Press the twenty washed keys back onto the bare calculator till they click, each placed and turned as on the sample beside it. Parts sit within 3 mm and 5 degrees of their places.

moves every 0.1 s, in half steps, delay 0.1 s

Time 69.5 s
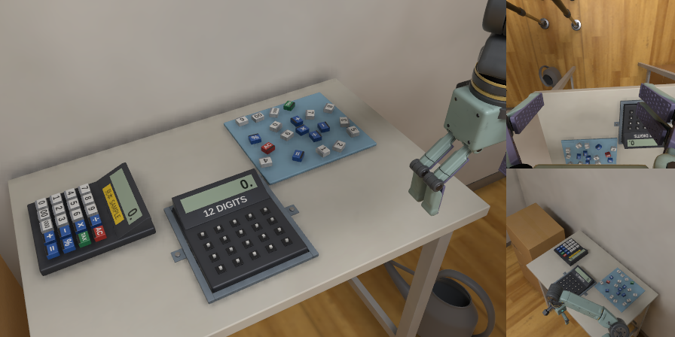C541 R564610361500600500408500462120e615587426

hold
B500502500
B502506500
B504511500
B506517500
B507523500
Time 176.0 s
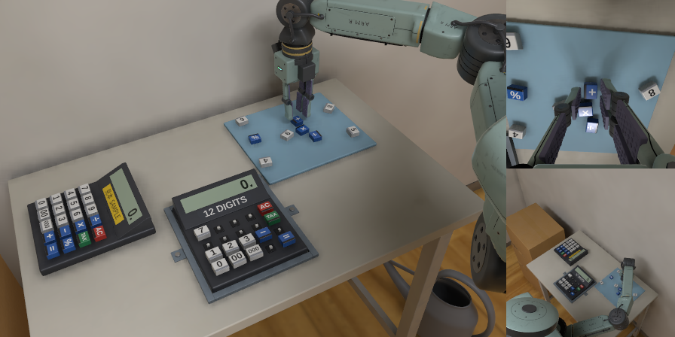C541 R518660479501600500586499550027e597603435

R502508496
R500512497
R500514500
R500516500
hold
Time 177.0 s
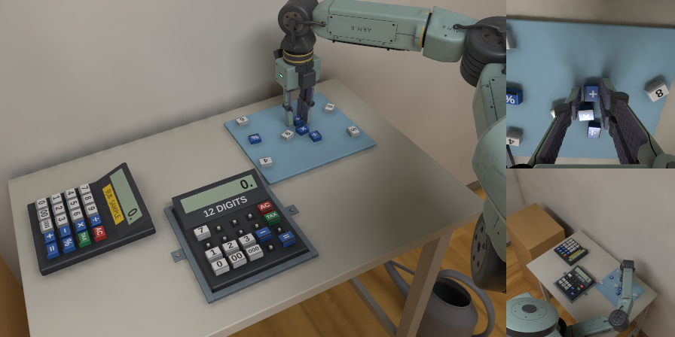C541 R519664478500600501588500548021e598604435

hold
hold
R500500500500500500494
R500498500
R500484500
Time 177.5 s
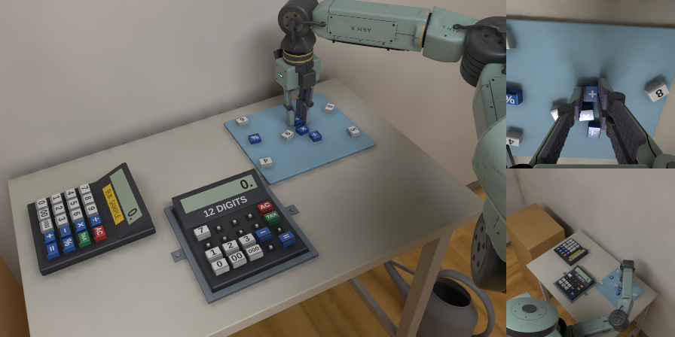C541 R519664478500600501588500548020e598604435

R499466496500498500500
R494448475500488500500
R490444448500476497500
R483462414502460496500
R479486385504448495500
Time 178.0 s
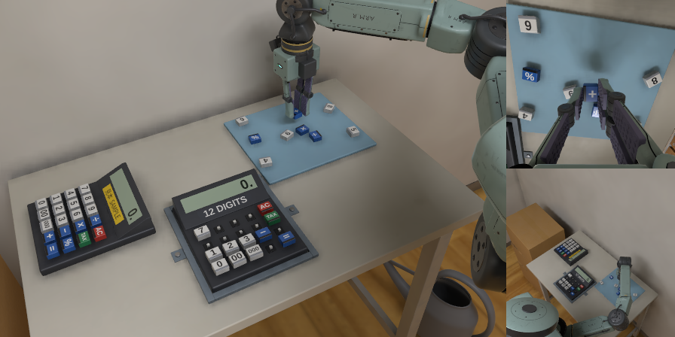C541 R517653469501600502579498562020e599598432

R477500367504440495500e510500497
R475502361503436493500e499522508
R474502359502434496500e490520510
R473500362503436498500e479504505
R474500359503436498500
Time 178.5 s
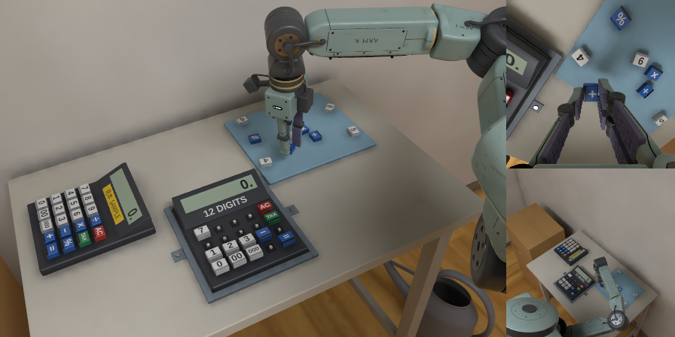C541 R510653434502600508534492594020e599599433

R474502356505434497500
R475502361504434499500
R475502361504436499500
R478502369504440499500
R478506379503444500500
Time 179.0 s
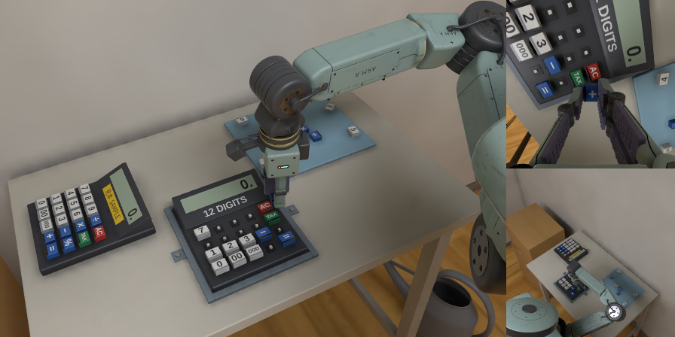C541 R504653398497599514477485596020e585595433

R484514408501458502500
R488522438501470502500
R495526469
R497524490498496501500
hold
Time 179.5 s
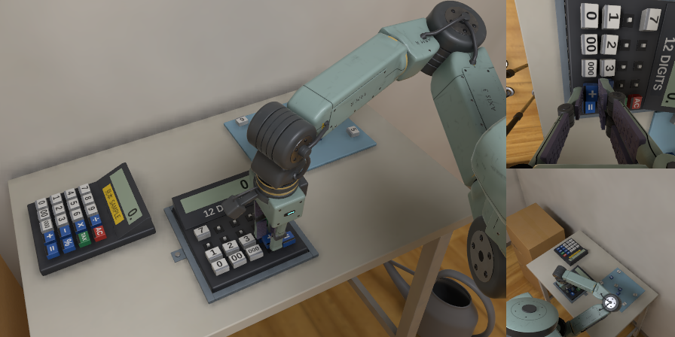C541 R502658383493599515456484588020e575596433

hold
R500500500500500500500
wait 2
R500504500
R502508499
R502508499
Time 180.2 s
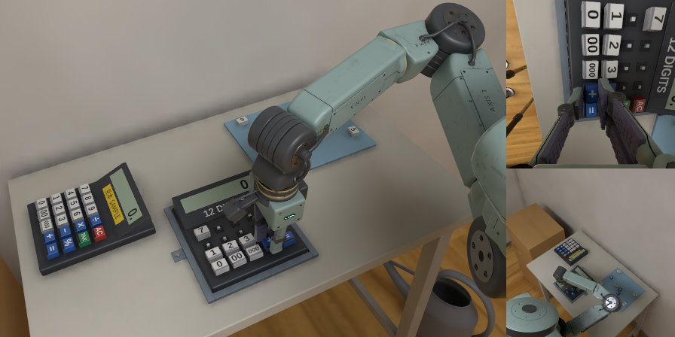C541 R502660383493599514456484588020e575597433

hold
hold
hold
R502502499
hold
hold
R500500500
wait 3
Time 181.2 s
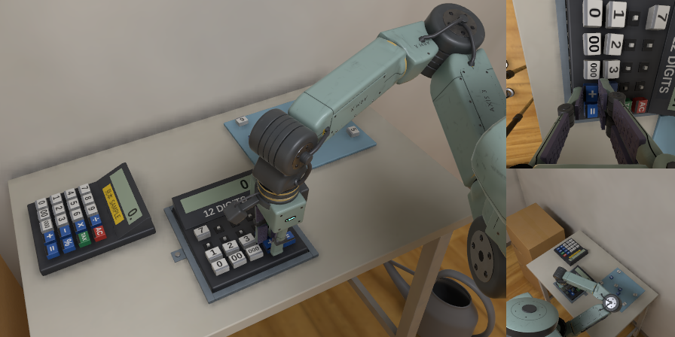C541 R502660383493599514456484588020e575597433

R500500500500500500510
R500500500500500500506
hold
hold
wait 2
R500500500500500500493
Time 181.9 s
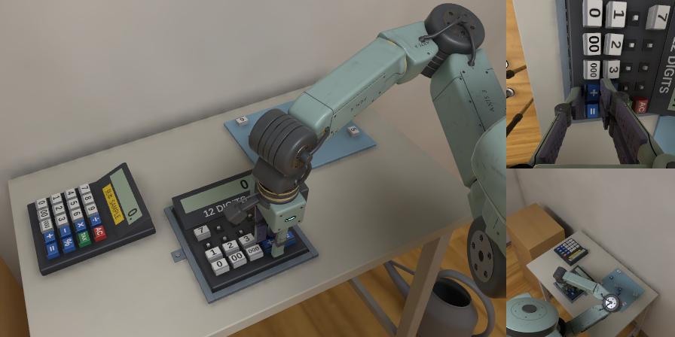C541 R502660383493599514456484588026e575597433

hold
hold
R500502500
hold
hold
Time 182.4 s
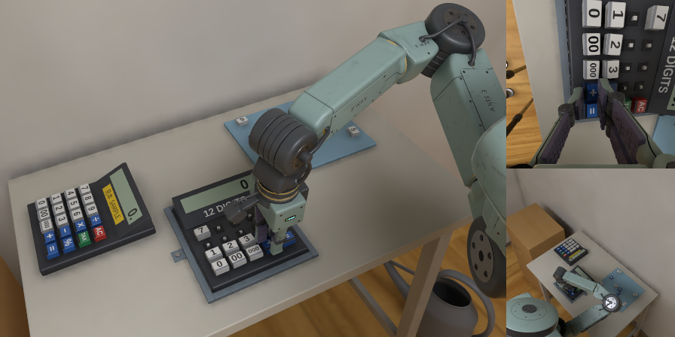C541 R502660383493599515456484588019e575597433

R500502500500500500507
hold
hold
hold
hold
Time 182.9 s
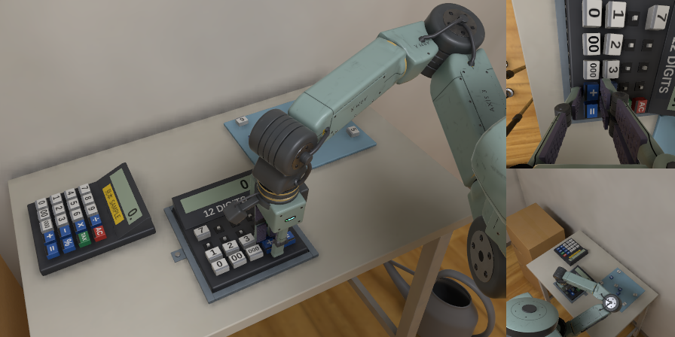C541 R502660383493599515456484588027e575597433

hold
R500490500492500496500
R502482499481500491500
R505486489474500487500
R509498481472500485500
R507506483481500491500
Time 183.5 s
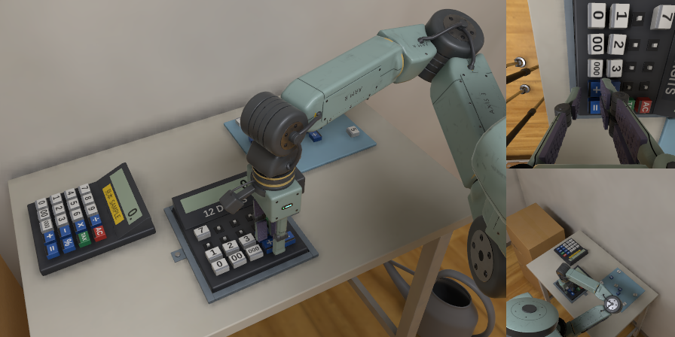C541 R503658381501600499455501590027e576601435

R505510489
R502514496
R502518499
R500524500
R500528500
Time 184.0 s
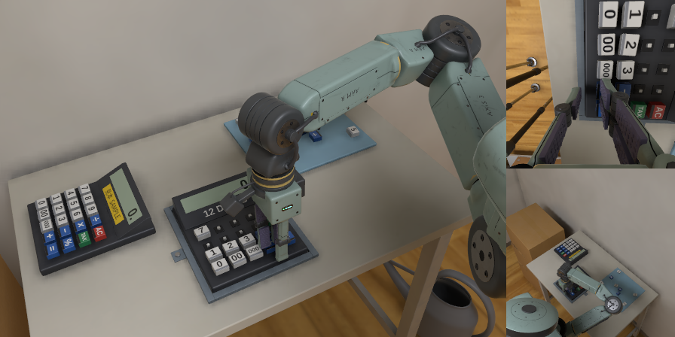C541 R504659380501600496456504590026e576603435

hold
hold
hold
R500506497500498500504
R501486502506500501500
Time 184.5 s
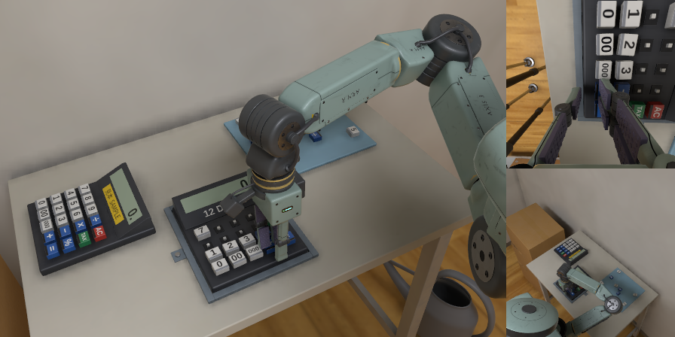C541 R504659380501600498455502589027e576602435

R498474521504512502500
R495468545500528500500
R491482577498546501500
R487494600500558500500
R487500617500568500500
